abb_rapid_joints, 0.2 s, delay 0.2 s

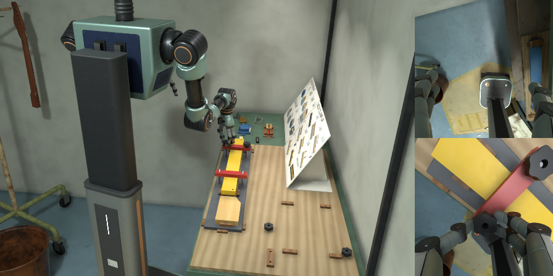R joints 15 -4 80 -4 -95 122, 503 -211 113, 0 0 -100, -52 -85 1, 26, tips 0 -22 145, 12 22 147, -12 20 147. L joints 38 -7 76 -6 -114 92, 593 181 288, 0 0 -100, 0 -100 0, 126, tips 0 75 145, 12 -74 147, -12 -74 147. Torso joints 901. Base. Camera -1102 -833 936, 83 37 -42, 41 -91 0
T_ROB_R: MoveAbsJ [15.2,-4.2,79.5,-4.4,-94.7,122.4], vmax, fine, tool0;
T_ROB_R: g_MoveTo 25.6;
T_ROB_R: Set_thumb [0.0,-21.5,144.8];
T_ROB_R: Set_index [11.5,21.9,146.8];
T_ROB_R: Set_middle [-11.5,20.5,146.5];
T_ROB_L: MoveAbsJ [37.9,-7.4,76.4,-6.3,-114.1,91.8], vmax, fine, tool0;
T_ROB_L: g_MoveTo 126.1;
T_ROB_L: Set_thumb [0.0,75.1,145.5];
T_ROB_L: Set_index [11.5,-74.1,146.5];
T_ROB_L: Set_middle [-11.5,-74.1,146.5];
Set_torso [901.4];
Set_base [0.0,0.0,0.0];

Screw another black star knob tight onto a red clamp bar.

T_ROB_R: MoveAbsJ [15.5,-3.9,79.2,-3.9,-94.5,165.5], vmax, fine, tool0;
T_ROB_R: g_MoveTo 11.0;
T_ROB_R: Set_thumb [0.0,-1.8,136.8];
T_ROB_R: Set_index [11.5,3.7,140.7];
T_ROB_R: Set_middle [-11.5,4.4,141.3];
T_ROB_L: MoveAbsJ [37.9,-7.4,76.3,-6.4,-114.1,91.8], vmax, fine, tool0;
Set_base [0.1,0.0,0.0];
